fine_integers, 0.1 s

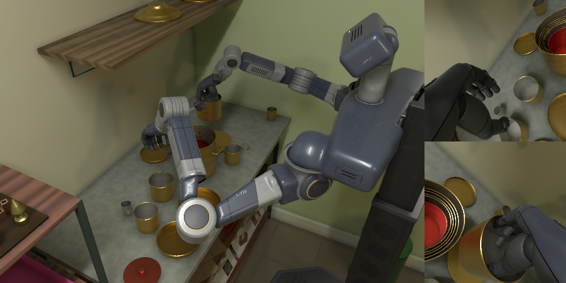R 651 -99 250, -6 -7 -100, 97 24 -7, 49, tips 6 11 126, 20 92 128, 4 59 125, -12 91 128, -28 61 109. L 539 269 289, 0 0 -100, -97 24 0, 43, tips 15 -18 124, 21 -75 125, 4 -76 125, -12 -76 122, -28 -78 110. Base. Camera -154 879 970, 51 -63 -58, -78 -62 -1
65102,-9918,24988,-19240,-24761,1436,4944,649,1098,12614,2018,9210,12786,408,5873,12498,-1165,9127,12844,-2783,6114,10911,53880,26851,28896,19324,-24767,27,4293,1498,-1766,12407,2113,-7522,12499,386,-7597,12527,-1239,-7626,12163,-2772,-7840,10960,0,0,0

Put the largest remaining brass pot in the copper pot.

63725,-4652,25109,-18673,-25373,1485,9526,1058,-2936,11407,2268,10358,12513,407,5944,12515,-1709,11246,12229,-2778,6110,10913,53880,26864,28890,19327,-24771,30,4336,1484,-1738,12410,2111,-7541,12502,387,-7615,12532,-1242,-7666,12160,-2777,-7873,10961,-1,-3,0
